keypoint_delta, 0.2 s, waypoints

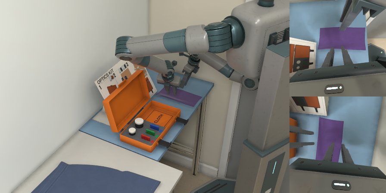R 236 1279 1929, -26 96 11, 51 4 86, 30. L 161 1277 1839, 18 89 42, 93 -1 -37, 30. Base. Camera 1337, 0 58 82, 100 0 0

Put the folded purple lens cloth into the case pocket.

R480506506503501495503503495 L508508518510501486517500501 B500500500
